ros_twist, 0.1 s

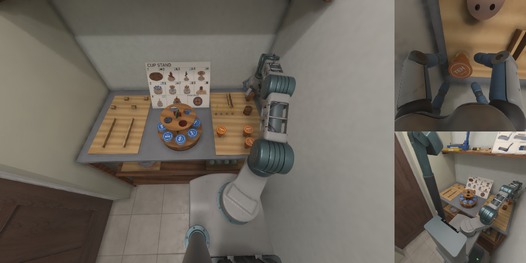R 758 -245 89, 22 -7 -97, 70 71 10, 86, tips 0 -53 157, 53 0 157, 0 53 157, -53 0 157. Base. Camera 10 161 730, 54 -1 -84, -2 -100 0

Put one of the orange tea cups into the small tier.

twist: {linear: {x: 0.001, y: -0.007, z: -0.068}, angular: {x: 0.00, y: 0.00, z: 0.00}}
gripper: {position: 0.077}
thumb: {thumb_x: 0.000, thumb_y: 0.012, thumb_z: 0.000}
index: {index_x: -0.012, index_y: 0.000, index_z: 0.000}
middle: {middle_x: 0.000, middle_y: -0.012, middle_z: 0.000}
ring: {ring_x: 0.012, ring_y: 0.000, ring_z: 0.000}
cmd_vel: {linear: {x: 0.000, y: 0.000}, angular: {z: 0.00}}
